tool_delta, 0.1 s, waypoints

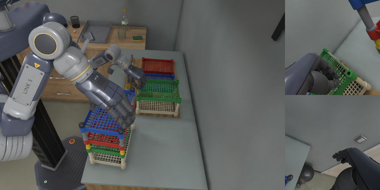R -71 420 348, 0 100 0, 95 0 -30, 96, tips 15 -12 123, 21 106 124, 4 106 125, -13 107 122, -28 104 102. L 5 748 808, 19 98 0, -91 18 38, 0, tips 15 -39 125, 21 -53 126, 4 -55 125, -12 -56 122, -28 -55 110. Base. Camera 945, 3 71 71, 100 -4 0

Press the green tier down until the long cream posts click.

R500500500 L519492500491503500500t500495499i499504499m500503500r500504500l500502500 B500500500
